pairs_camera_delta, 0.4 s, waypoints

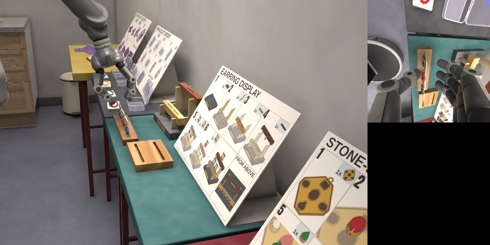R -229 -93 1317, 27 92 27, 92 -33 22, 36, tips 0 -31 176, 30 28 178, 0 29 178, -30 29 178. Base. Camera 1338, 4 -92 -38

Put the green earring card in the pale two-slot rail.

position x=-2 y=+16 z=+6 rotation rx=+0.2 ry=-0.2 rz=+0.8 grip=-13 thumb thumb_x=+0 thumb_y=+8 thumb_z=+0 index index_x=+0 index_y=-8 index_z=+0 middle middle_x=+0 middle_y=-7 middle_z=+0 ring ring_x=+0 ring_y=-8 ring_z=+0 | base forward=+0 left=+0 turn_left=+0.0
